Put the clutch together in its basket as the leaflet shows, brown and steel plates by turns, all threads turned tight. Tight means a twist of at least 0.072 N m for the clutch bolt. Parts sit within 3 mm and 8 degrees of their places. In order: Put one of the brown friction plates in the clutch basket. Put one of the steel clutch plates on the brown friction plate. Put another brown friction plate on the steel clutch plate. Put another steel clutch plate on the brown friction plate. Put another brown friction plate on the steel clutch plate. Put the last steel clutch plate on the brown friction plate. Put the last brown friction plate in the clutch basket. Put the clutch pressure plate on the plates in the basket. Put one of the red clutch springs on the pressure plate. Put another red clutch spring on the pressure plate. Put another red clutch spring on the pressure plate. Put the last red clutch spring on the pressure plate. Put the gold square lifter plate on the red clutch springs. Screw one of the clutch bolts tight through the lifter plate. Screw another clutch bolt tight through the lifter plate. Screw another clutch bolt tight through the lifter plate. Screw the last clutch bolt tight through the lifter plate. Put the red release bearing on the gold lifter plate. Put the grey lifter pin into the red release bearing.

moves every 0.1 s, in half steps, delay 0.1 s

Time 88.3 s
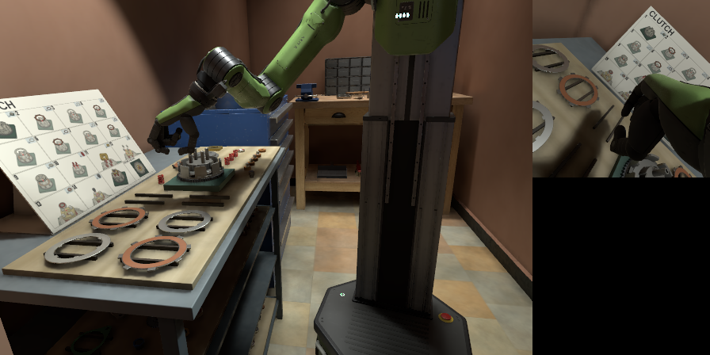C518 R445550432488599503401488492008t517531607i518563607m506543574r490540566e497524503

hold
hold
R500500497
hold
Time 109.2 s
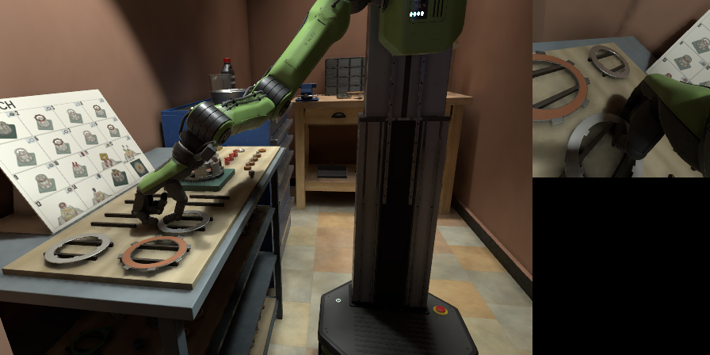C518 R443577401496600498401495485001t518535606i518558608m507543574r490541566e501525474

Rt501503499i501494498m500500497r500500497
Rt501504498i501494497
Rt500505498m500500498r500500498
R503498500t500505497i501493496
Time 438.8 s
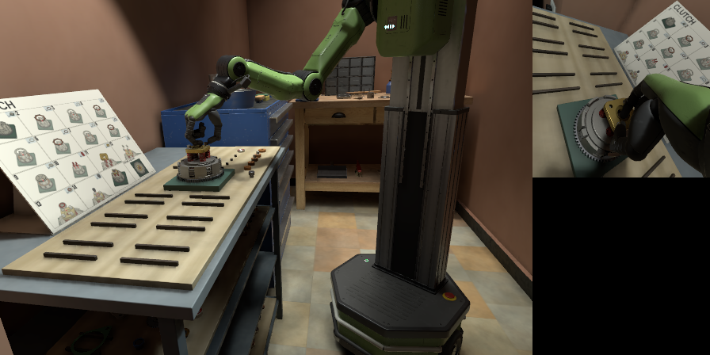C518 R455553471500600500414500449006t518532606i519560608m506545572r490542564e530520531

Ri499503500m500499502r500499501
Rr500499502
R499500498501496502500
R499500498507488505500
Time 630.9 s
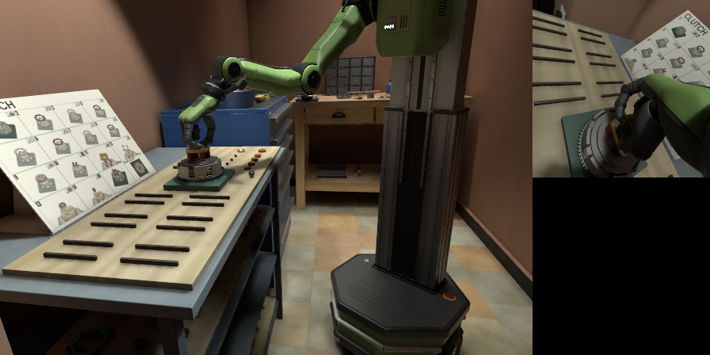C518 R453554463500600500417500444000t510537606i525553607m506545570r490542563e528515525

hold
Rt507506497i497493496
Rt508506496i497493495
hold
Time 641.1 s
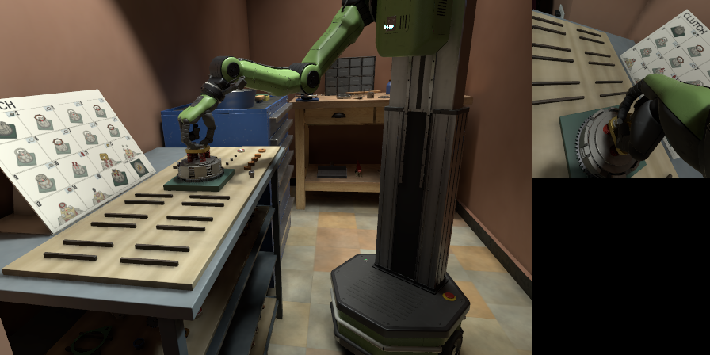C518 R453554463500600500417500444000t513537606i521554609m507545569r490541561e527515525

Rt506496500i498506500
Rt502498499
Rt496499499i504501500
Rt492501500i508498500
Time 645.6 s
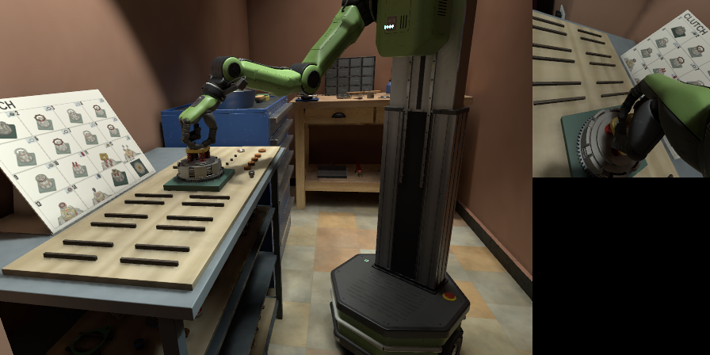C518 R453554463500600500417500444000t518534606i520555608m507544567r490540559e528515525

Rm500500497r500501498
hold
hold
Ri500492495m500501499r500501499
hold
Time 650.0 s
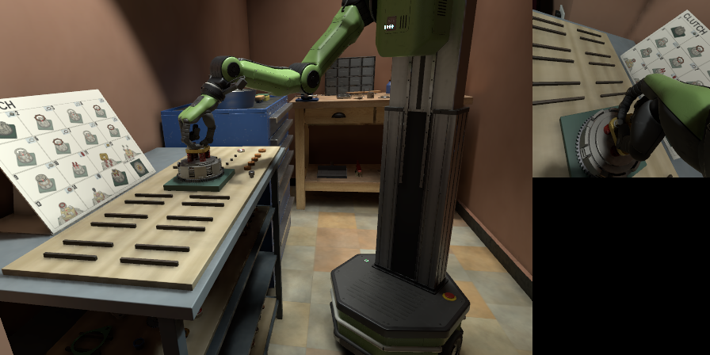C518 R453554463500600500417500444000t512536607i521553609m507545570r490542563e527515525

hold
Ri501493496
Rt506498500i500503500
Rt505496500i499506500
Ri500506500
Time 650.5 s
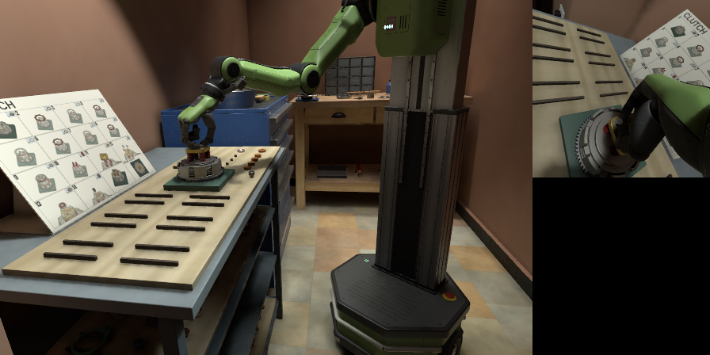C518 R453554463500600500417500444000t514534606i519555608m507545570r490542563e528515525

Rt498499499i503503500
Rt493501500i507499500
Rt491502500i508497500
Rt494503500i505496500
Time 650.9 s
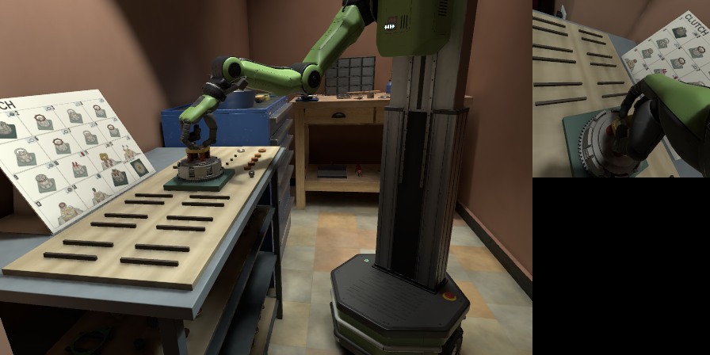C518 R453554462500600500417500444004t513532606i524558608m507545570r490542563e528515525

Rt499505499i500494499
Rt505508498i496491497
Rt506510497i494490496
Rt507507498
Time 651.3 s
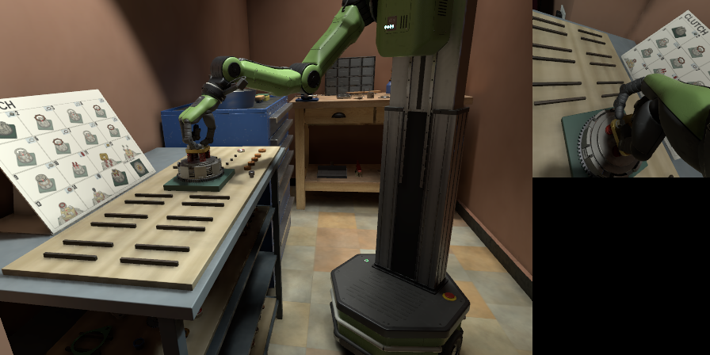C518 R453554463500600500417500444000t510536606i526552608m507545570r490542563e528515525

Ri496493496
Rt508507496i498493495
Ri498493495
Rt508507495
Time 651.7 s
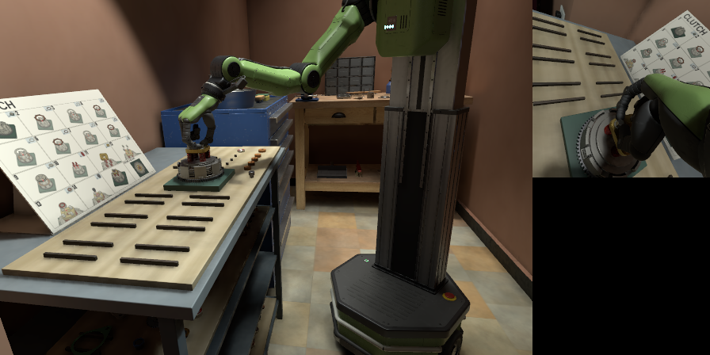C518 R453554463500600500417500444000t511536607i524553609m507545570r490542563e528515525

hold
hold
Rt508508496i498493495
hold
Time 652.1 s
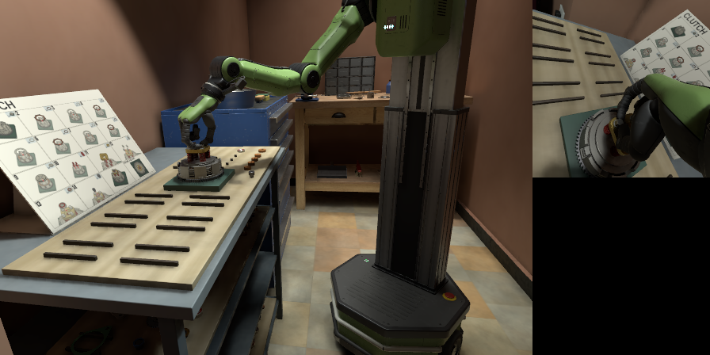C518 R453554463500600500417500444000t513536606i523553609m507545570r490542563e527515525

Rt506498500i497502500
Rt506497500i498505500
Rt505496500i498506500
Rt500498499i501504500
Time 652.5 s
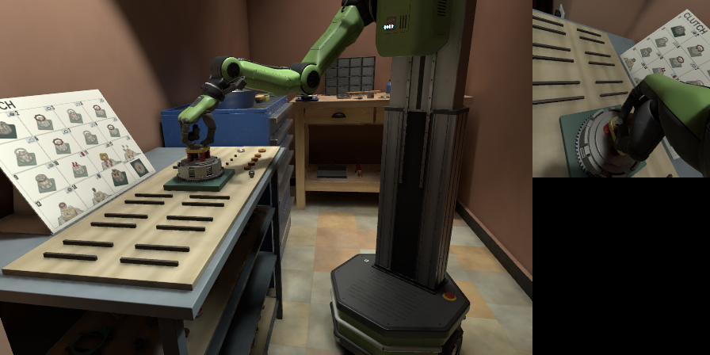C518 R453554463500600500417500444002t516534607i519556608m507545570r490542563e528515525

Rt494500499i505500500
Rt491502500i508497500
Rt492503500i507497500
Rt497504500i502496499
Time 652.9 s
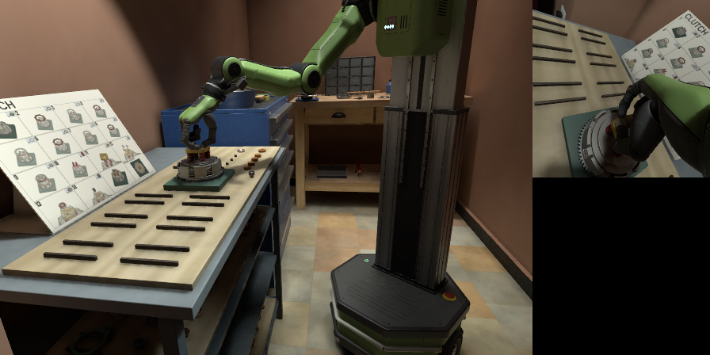C518 R453554463500600500417500444004t512532606i524558609m507545570r490542563e528515525

Rt503507499i498493498
Rt506509497i494490496
Rt507507498
Rt507506497
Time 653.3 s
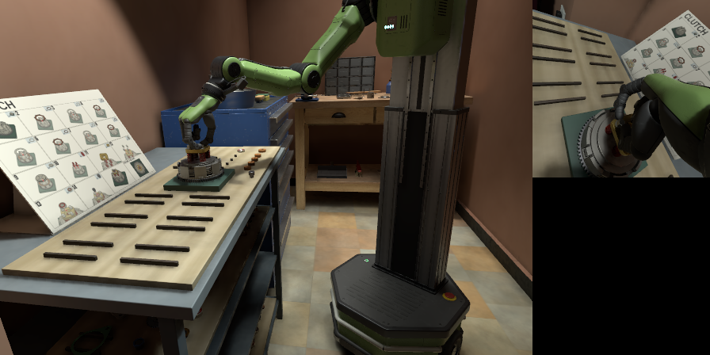C518 R453554463500600500417500444000t510537606i525553608m507545570r490542563e528515525

hold
Rt507507496
Rt507507496
Rt508507496
Rt508508495
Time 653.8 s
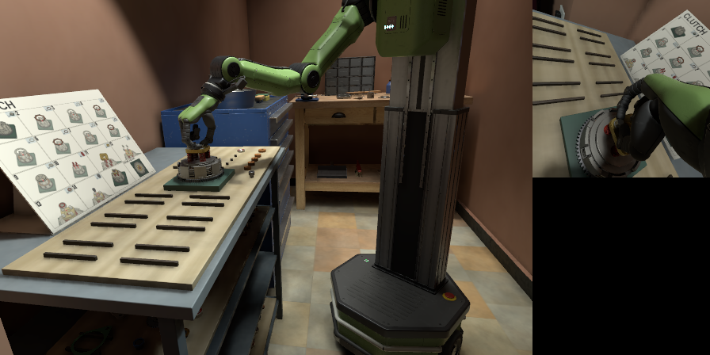C518 R453554463500600500417500444000t512536607i523553609m507545570r490542563e528515525

Rt508508495i497493495
Rt508508495
Rt506507496
Rt506503497i501497497
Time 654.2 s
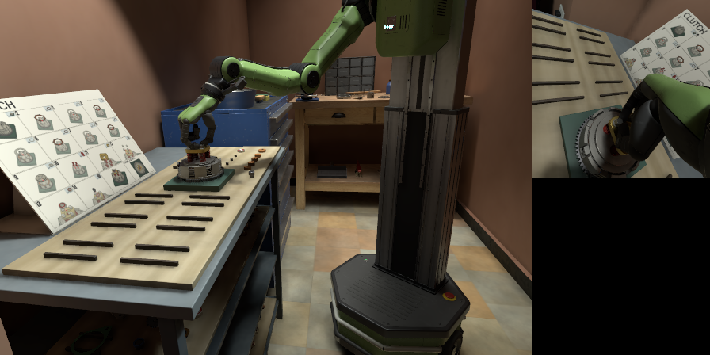C518 R452554463500600500417500444000t514536606i519553608m507545570r490542563e527515525

Rt505498499i499503500
Rt505496500i499506500
hold
Ri500503500
hold
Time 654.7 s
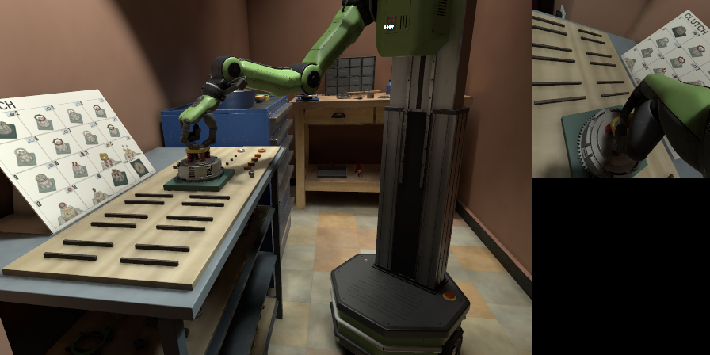C518 R453554463500600500417500444004t518532606i518558608m507545570r490542563e528515525

Rt499500500i501500500
Rt499500500i500501500
Ri499503500m500499503r500499502
R500500500m499499505r500499503
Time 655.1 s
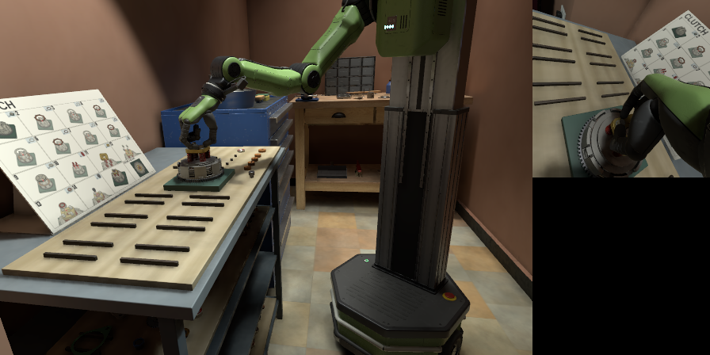C518 R453554463500600500417500444005t518532606i519559608m507545570r490542563e528515525

R500500500t500502500i500498500r500499503
Rt500501500i501495500
Rt499500500
Rt500499500i500495500
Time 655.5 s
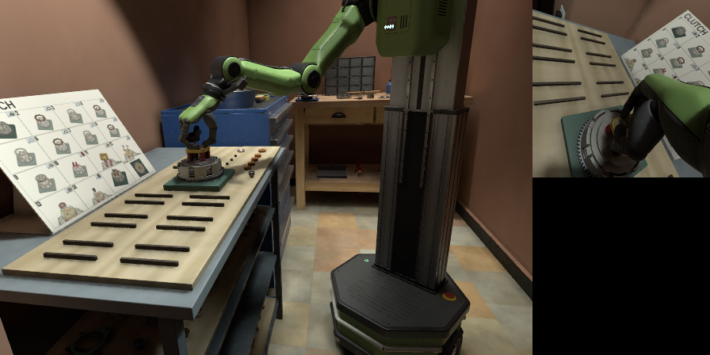C518 R453554463500600500417500444004t518532606i518559608m506543574r490540566e528515525

Ri500495500
Ri500495500
Rt500502499i500499498
Rt501505498i501497497m500500498r500500498
Rt501508497i502494496m500500497r500500497
Rm500500497r500500497
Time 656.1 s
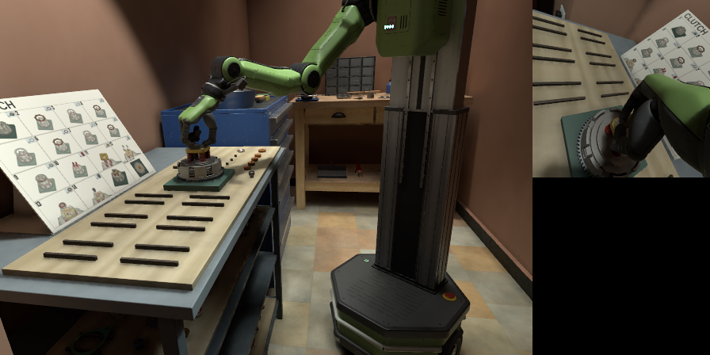C518 R453554463500600500417500444001t518533606i519555607m506543574r490540566e528515525

Rt500507497i501492496m500500497r500500497
Rm500500497r500500497
Rm500500497r500500497
Rm500500497r500500497
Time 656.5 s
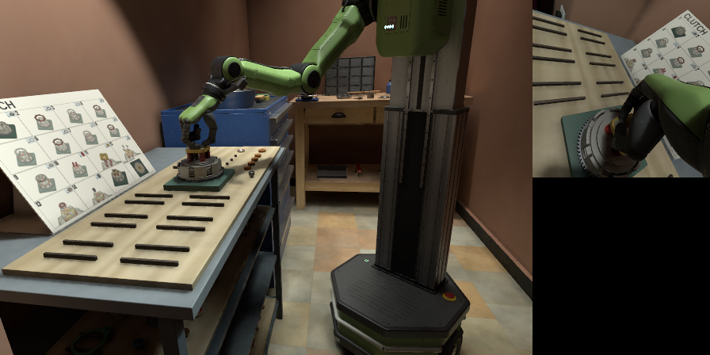C518 R453554463500600500417500444000t518534606i519555608m506543570r490540561e528515525

hold
Rm500500497r500501497
hold
Rm500500497
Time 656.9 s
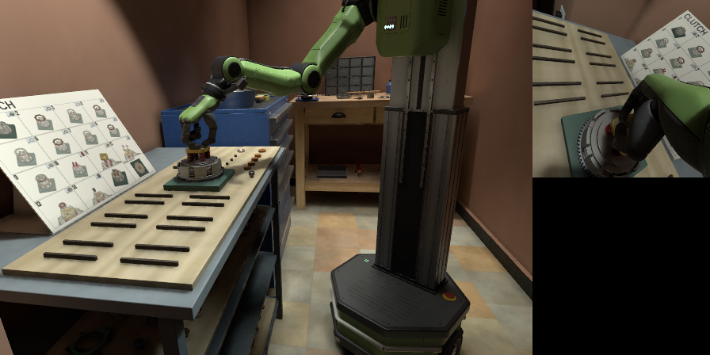C518 R453554463500600500417500444000t517534606i519555608m506544566r490541558e528515525

Rm500501498r500501499
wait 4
Ri501494497m500500501r500500501
Rt500500499i500503499m500500502r500499502
Rt500498500i501505500m500500503
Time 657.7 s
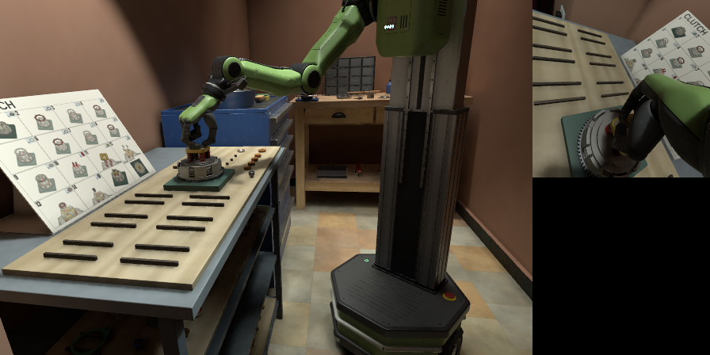C518 R453554463500600500417500444000t517534606i519555608m506544564r490542557e528515525

Rt498498500i503504500r500499502
Rt494499500i505501501m500500502r500500502
Rt492501500i506498500m500500502r500500502
Rt493502500i505497500r500500502
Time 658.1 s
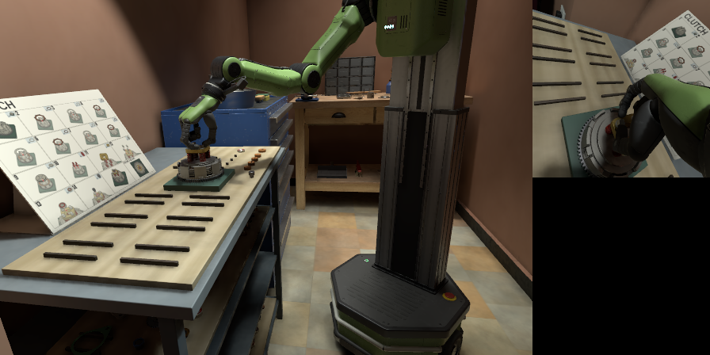C518 R453554463500600500417500444004t513532606i523559608m506544567r490541559e528515525

Rt498504500i501495499m500500502
Rt503507498i497492497
Rt507510497i495490496r500500501
Rt508507498
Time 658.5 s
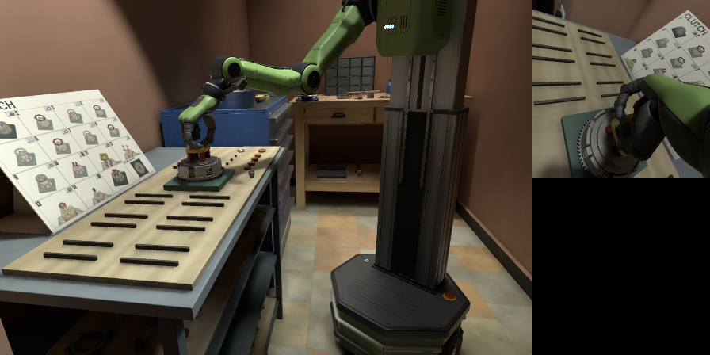C518 R453554463500600500417500444000t510536606i525553607m506544569r490541561e528515525

hold
Rt507507496i495493495m500500501
Rt507507496
Rt508507496
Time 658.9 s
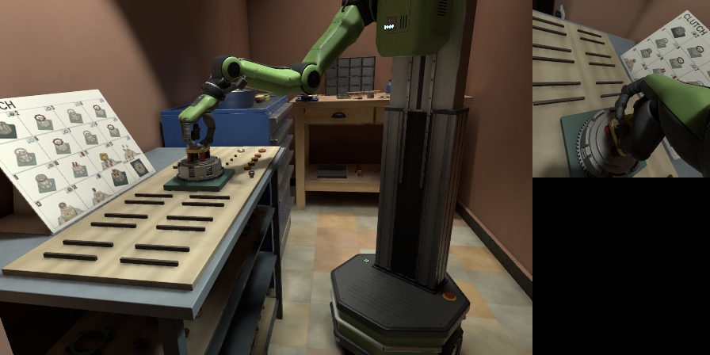C518 R453554463500600500417500444000t511536607i523553609m506544570r490541562e528515525

Ri498493495r500500501
Rt508508495
Ri500493496
Rt508508495
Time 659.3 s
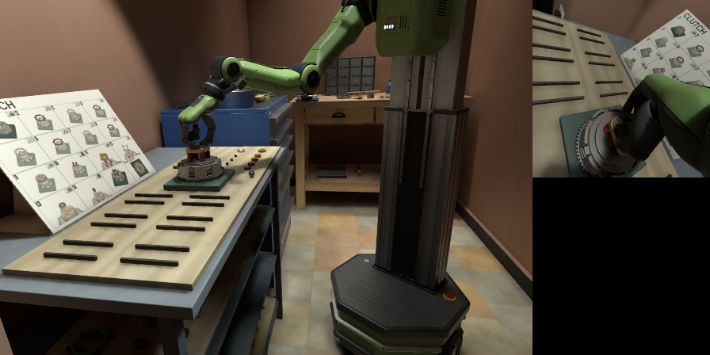C518 R453554463500600500417500444000t514536606i520554608m506544570r490541562e527515525

Rt506498500i500501501
Rt506497499i498504500
Rt506496499i498506500
Rt502498500i500504500
Rt496500500i504502500
